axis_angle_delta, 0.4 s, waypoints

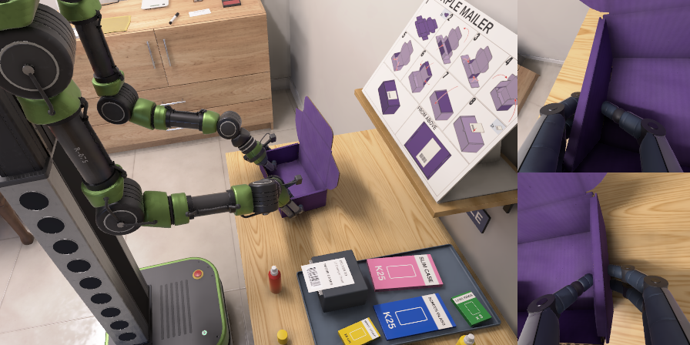R 537 -92 35, 52 15 -84, 8 -99 -13, 16, tips 0 -21 142, 12 12 144, -12 13 144. L 522 135 23, 54 32 -78, 17 -95 -27, 2, tips 0 4 139, 12 -16 147, -12 -14 146. Base. Camera 329 -877 945, 10 72 -68, 98 -20 -8

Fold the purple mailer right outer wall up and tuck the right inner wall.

right position: 0.1 -0.4 -0.1; rotation: 1.00 0.07 0.01 13.7; gripper: 0.0; thumb: 0.0 2.0 -0.7; index: 0.0 -1.5 -0.5; middle: 0.0 -1.9 -0.7
left position: -0.3 0.3 -1.1; rotation: 0.07 0.96 -0.26 0.5; gripper: 0.0; thumb: 0.0 -1.4 -0.7; index: 0.0 2.3 -1.1; middle: 0.0 2.1 -0.9
base: 0.0 0.0 0.0
